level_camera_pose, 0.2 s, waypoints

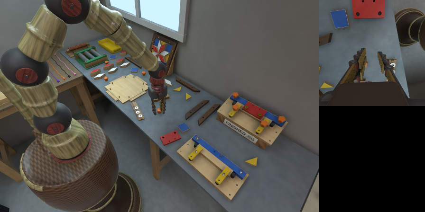R -11 714 667, 1 100 0, -90 1 -44, 34. Base. Camera 820, -1 71 70, 100 1 0
R497678417501600500410501456034 B500500500

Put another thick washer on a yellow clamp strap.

R486678425501600500411501454034
